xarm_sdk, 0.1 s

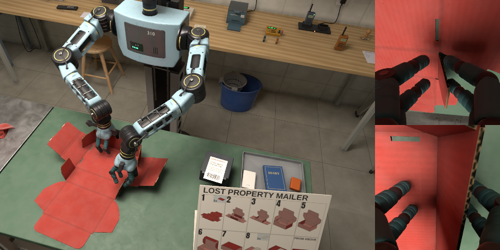R 484 -33 835, 2 0 -100, -100 -1 -2, 70, tips 18 -42 130, 19 44 131, -19 44 131, -19 -36 130. L 644 127 872, 28 -12 -95, 3 99 -12, 17, tips 19 15 131, 19 -18 131, -19 -18 131, -19 19 131. Base. Camera 1155 529 1882, -65 -19 -74, -33 94 5
right.set_servo_cartesian([483.6, -33.3, 835.4, -179.0, 0.1, -89.7])
right.set_gripper_position(530)
right.move_thumb(18.5, -41.6, 130.4)
right.move_index(18.6, 44.3, 131.4)
right.move_middle(-18.6, 43.8, 131.2)
right.move_ring(-18.6, -36.4, 130.0)
left.set_servo_cartesian([644.3, 126.9, 871.6, -173.0, 16.2, -179.6])
left.set_gripper_position(129)
left.move_thumb(18.5, 15.2, 131.1)
left.move_index(18.6, -18.0, 131.0)
left.move_middle(-18.6, -18.0, 130.9)
left.move_ring(-18.6, 19.2, 131.2)
base.move(0.0, 0.0, 0.0)

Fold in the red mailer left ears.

right.set_servo_cartesian([483.8, -34.8, 822.2, -181.6, 0.3, -89.6])
right.set_gripper_position(554)
right.move_thumb(18.5, -44.0, 131.3)
right.move_index(18.6, 44.1, 131.3)
right.move_middle(-18.6, 44.2, 131.2)
right.move_ring(-18.6, -44.8, 131.0)
left.set_servo_cartesian([646.3, 126.9, 869.9, -173.0, 16.0, -179.6])
left.set_gripper_position(60)
left.move_thumb(18.5, 10.2, 131.1)
left.move_index(18.6, -13.0, 131.0)
left.move_middle(-18.6, -13.0, 130.9)
left.move_ring(-18.6, 14.2, 131.2)
